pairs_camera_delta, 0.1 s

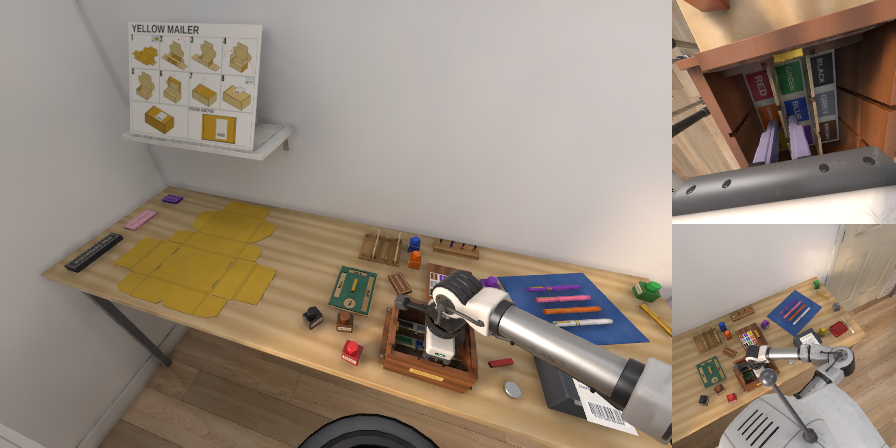R 212 290 590, 1 75 66, 30 -63 72, 15. Base. Camera 655, 0 -76 -65

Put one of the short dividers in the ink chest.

position x=+0 y=-33 z=-28 rotation rx=+0.0 ry=+0.0 rz=-0.1 | base forward=+0 left=+0 turn_left=+0.0
